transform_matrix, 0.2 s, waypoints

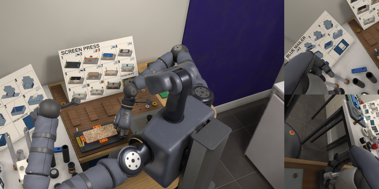R 336 -41 44, 12 11 -99, -62 79 1, 8, tips 16 36 124, 24 60 125, 6 59 125, -10 43 56, -22 42 51. L 401 311 321, -1 0 -100, -97 25 0, 14, tips 15 -27 124, 15 -67 125, 6 -43 74, -10 -40 66, -21 -39 60. Base. Camera -383 739 1311, 46 -57 -68, -73 -67 7
right matrix: -0.776 -0.619 0.122 0.336 -0.609 0.785 0.113 -0.041 -0.166 0.014 -0.986 0.044; gripper: 0.008; thumb: 0.016 0.036 0.124; index: 0.024 0.060 0.125; middle: 0.006 0.059 0.125; ring: -0.010 0.043 0.056; little: -0.022 0.042 0.051
left matrix: -0.253 -0.967 -0.005 0.401 -0.967 0.253 -0.002 0.311 0.003 0.005 -1.000 0.321; gripper: 0.014; thumb: 0.015 -0.027 0.124; index: 0.015 -0.067 0.125; middle: 0.006 -0.043 0.074; ring: -0.010 -0.040 0.066; little: -0.021 -0.039 0.060
base: 0.000 0.000 0.000

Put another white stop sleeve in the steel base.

right matrix: -0.776 -0.619 0.122 0.335 -0.609 0.785 0.113 -0.042 -0.166 0.014 -0.986 0.042; gripper: 0.000; thumb: 0.015 0.044 0.121; index: 0.023 0.055 0.123; middle: 0.006 0.054 0.123; little: -0.021 0.042 0.051
left matrix: -0.253 -0.967 -0.005 0.400 -0.967 0.253 -0.001 0.310 0.003 0.005 -1.000 0.321; thumb: 0.015 -0.026 0.124; middle: 0.006 -0.043 0.073; little: -0.021 -0.039 0.059
